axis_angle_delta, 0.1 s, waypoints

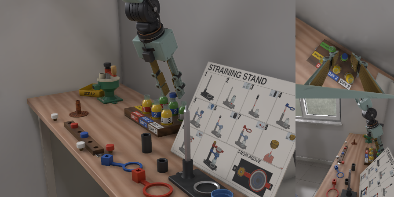R 969 454 124, 39 19 -90, 44 -90 0, 54. Base. Camera 230 -920 554, 41 87 -28, 90 -43 -5

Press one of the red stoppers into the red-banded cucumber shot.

position: 0.0 0.0 0.5; rotation: -0.27 -0.90 0.35 0.5; gripper: 5.7
base: 0.0 0.0 0.0
